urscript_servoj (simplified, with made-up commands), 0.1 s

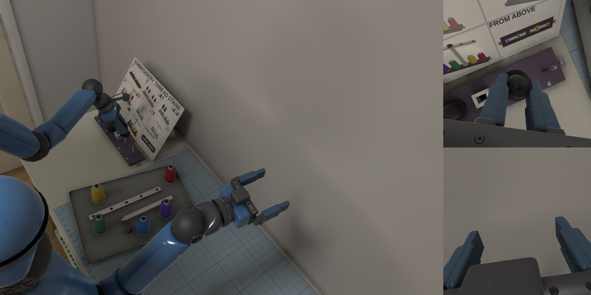R joints 10 8 132 0 -45 0, 614 -309 519, 98 -17 9, -17 -99 0, 94. L joints 31 21 76 25 -86 116, 583 407 119, 39 -26 -88, -56 -83 1, 25. Torso joints 771. Base. Camera 111 -554 1198, 52 45 -73, 77 -62 17
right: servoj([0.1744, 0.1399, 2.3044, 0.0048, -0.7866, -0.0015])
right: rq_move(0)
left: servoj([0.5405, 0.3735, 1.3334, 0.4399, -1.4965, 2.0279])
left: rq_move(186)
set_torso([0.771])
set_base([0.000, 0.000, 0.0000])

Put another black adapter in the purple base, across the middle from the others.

left: servoj([0.5425, 0.3718, 1.3070, 0.4417, -1.4720, 2.0141])
left: rq_move(208)
set_base([0.000, 0.000, 0.0002])
